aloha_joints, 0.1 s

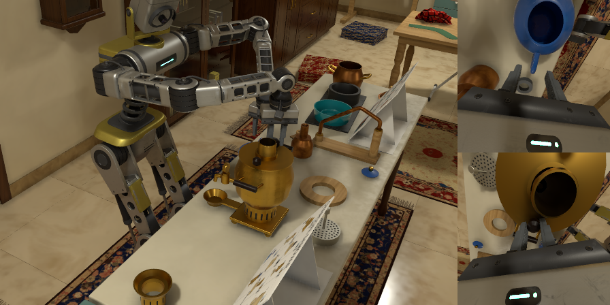R joints 96 7 -87 53 -88 97 101, 559 -47 269, 0 0 -100, -82 -57 0, 25. L joints 100 58 -124 115 -96 65 -31, 378 258 94, -1 1 -100, -100 -2 1, 48. Torso joints 407. Base. Camera 1059 -1326 1056, -39 76 -52, 87 49 5
[1.740, 1.005, -2.164, 2.008, -1.681, 1.134, -0.548, 0.44, 1.677, 0.120, -1.518, 0.917, -1.529, 1.688, 1.765, 0.23, 0.407, 0.000, 0.000, 0.000]

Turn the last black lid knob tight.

[1.740, 1.006, -2.164, 2.009, -1.682, 1.134, -0.548, 0.44, 1.679, 0.120, -1.522, 0.916, -1.524, 1.687, 2.244, 0.00, 0.407, 0.000, 0.000, 0.000]
